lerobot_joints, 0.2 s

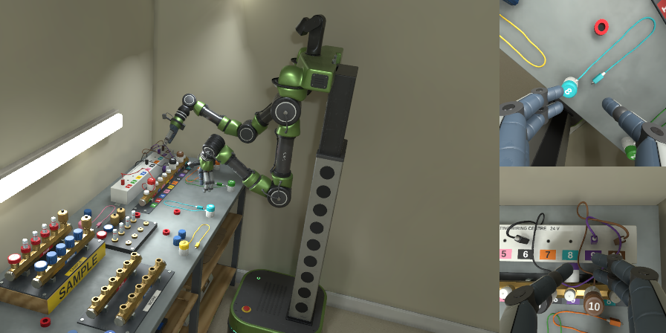R joints 0 33 80 42 -93 85, 730 -146 165, 40 4 -92, 10 -99 0, 24, tips 0 -21 145, 12 20 146, -12 20 147. L joints 8 -9 136 34 -100 137, 401 203 143, 0 0 -100, 64 -77 0, 49, tips 0 34 145, 12 -32 146, -12 -33 146. Torso joints 627. Base. Camera -162 2007 1119, 18 -89 -41, -96 -24 10
{"right_j1.pos": 0.4, "right_j2.pos": 32.8, "right_j3.pos": 79.8, "right_j4.pos": 42.2, "right_j5.pos": -93.0, "right_j6.pos": 85.0, "right_grip.pos": 19, "right_thumb_x.pos": 0.0, "right_thumb_y.pos": -21.0, "right_thumb_z.pos": 145.5, "right_index_x.pos": 11.5, "right_index_y.pos": 19.8, "right_index_z.pos": 146.4, "right_middle_x.pos": -11.5, "right_middle_y.pos": 20.5, "right_middle_z.pos": 146.6, "left_j1.pos": 7.7, "left_j2.pos": -9.1, "left_j3.pos": 135.7, "left_j4.pos": 33.7, "left_j5.pos": -100.4, "left_j6.pos": 136.5, "left_grip.pos": 39, "left_thumb_x.pos": 0.0, "left_thumb_y.pos": 33.9, "left_thumb_z.pos": 145.3, "left_index_x.pos": 11.5, "left_index_y.pos": -32.4, "left_index_z.pos": 146.0, "left_middle_x.pos": -11.5, "left_middle_y.pos": -32.5, "left_middle_z.pos": 146.1, "t1.pos": 627.3, "forward.pos": 0.0, "left.pos": 0.0, "turn_left.pos": 0.0}

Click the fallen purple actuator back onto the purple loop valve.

{"right_j1.pos": -1.6, "right_j2.pos": 37.3, "right_j3.pos": 71.5, "right_j4.pos": 40.9, "right_j5.pos": -95.0, "right_j6.pos": 95.1, "right_grip.pos": 19, "right_thumb_x.pos": 0.0, "right_thumb_y.pos": -21.1, "right_thumb_z.pos": 145.4, "right_index_x.pos": 11.5, "right_index_y.pos": 19.9, "right_index_z.pos": 146.2, "right_middle_x.pos": -11.5, "right_middle_y.pos": 20.6, "right_middle_z.pos": 146.8, "left_j1.pos": 7.8, "left_j2.pos": -9.1, "left_j3.pos": 135.7, "left_j4.pos": 33.8, "left_j5.pos": -100.3, "left_j6.pos": 136.5, "left_grip.pos": 39, "left_thumb_x.pos": 0.0, "left_thumb_y.pos": 34.1, "left_thumb_z.pos": 145.3, "left_index_x.pos": 11.5, "left_index_y.pos": -32.6, "left_index_z.pos": 146.0, "left_middle_x.pos": -11.5, "left_middle_y.pos": -32.8, "left_middle_z.pos": 146.1, "t1.pos": 627.3, "forward.pos": -0.1, "left.pos": 0.0, "turn_left.pos": 0.0}
